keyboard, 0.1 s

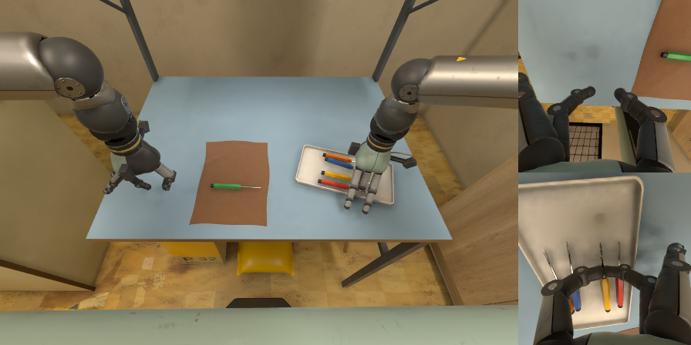R 279 561 358, -2 100 -8, -29 -8 -95, 0, tips 0 -10 128, 23 92 138, 0 5 130, -23 92 138. L -253 486 301, 0 100 0, 100 0 -1, 28, tips 0 24 145, 23 -103 129, 0 -22 147, -23 -103 129. Base. Camera 577, 0 82 57, 100 0 0

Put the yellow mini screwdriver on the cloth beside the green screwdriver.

R> a6 r8
